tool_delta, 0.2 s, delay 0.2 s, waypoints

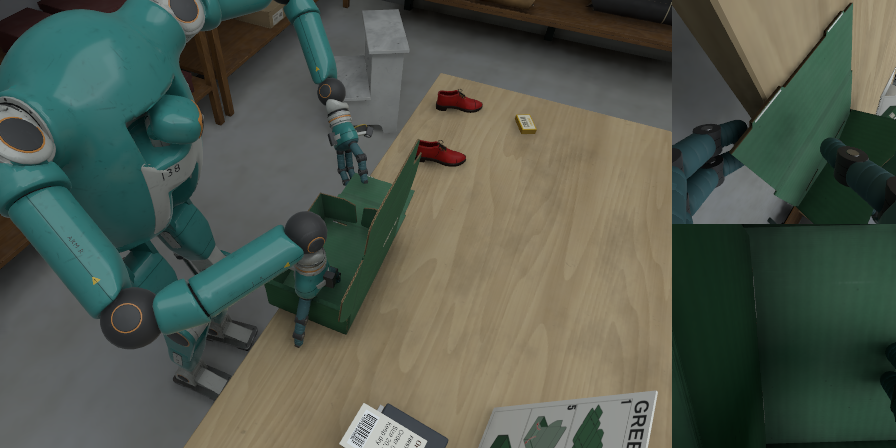R -52 863 533, 3 100 0, 39 -1 92, 126, tips 0 -82 141, 12 82 142, -12 80 143. L 44 862 901, 28 61 -74, 34 -79 -52, 55, tips 0 36 146, 12 -35 147, -12 -35 147. Base. Camera 1674, -1 75 66, 100 1 0

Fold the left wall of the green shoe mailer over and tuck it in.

R502497511506500500500t500500500i500488505m500494502 L507525480500503467501t500500500i500501500m500500500 B500500500
